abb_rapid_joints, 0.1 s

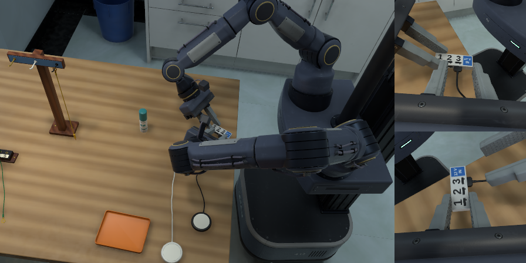R joints -24 59 -13 70 30 87 46, 437 50 56, -60 44 -67, 59 80 0, 24. L joints 19 47 20 83 15 87 55, 433 110 88, -51 -71 -49, -81 58 0, 34. Torso joints 383. Camera 592 815 1009, -8 -61 -79, -100 4 7
T_ROB_R: MoveAbsJ [-24.0,59.4,-12.7,70.3,29.6,87.5,46.3], vmax, fine, tool0;
T_ROB_R: g_MoveTo 24.1;
T_ROB_L: MoveAbsJ [19.1,46.9,20.5,82.6,14.8,86.8,55.3], vmax, fine, tool0;
T_ROB_L: g_MoveTo 34.4;
Set_torso [383.0];

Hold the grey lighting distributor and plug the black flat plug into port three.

T_ROB_R: g_MoveTo 0.3;
T_ROB_L: MoveAbsJ [19.1,45.4,20.5,78.2,15.4,92.4,57.0], vmax, fine, tool0;
T_ROB_L: g_MoveTo 50.3;
